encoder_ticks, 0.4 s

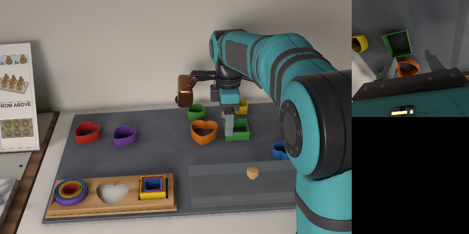R joints 1 9 101 1 70 -83, 732 -13 69, 0 1 -100, -99 14 0, 75. Camera -168 233 734, 82 -10 -57, -16 -99 -6
2063,2150,3197,2054,2843,1101,75

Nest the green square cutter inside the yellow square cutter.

2091,2180,3169,2048,2842,1080,75
